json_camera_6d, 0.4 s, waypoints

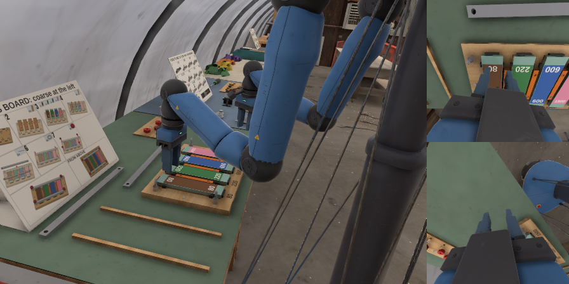R 127 -67 1333, -10 91 39, 70 35 -63, 36. L -128 68 995, -9 92 39, 40 -32 86, 34. Base. Camera 530, 9 -92 -38
{"right": {"position": [0.127, -0.067, 1.333], "rotation": [0.708, -0.209, 0.675, 0.699, 0.345, -0.626], "gripper": 0.036}, "left": {"position": [-0.128, 0.068, 0.995], "rotation": [-0.913, -0.234, 0.335, 0.398, -0.325, 0.858], "gripper": 0.034}, "base": [0.000, 0.000, 0.000]}

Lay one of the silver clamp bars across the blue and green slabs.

{"right": {"position": [0.126, -0.067, 1.333], "rotation": [0.708, -0.209, 0.675, 0.699, 0.345, -0.626], "gripper": 0.036}, "left": {"position": [-0.173, 0.070, 1.006], "rotation": [-0.594, -0.363, 0.718, 0.799, -0.163, 0.579], "gripper": 0.036}, "base": [0.000, 0.000, 0.000]}
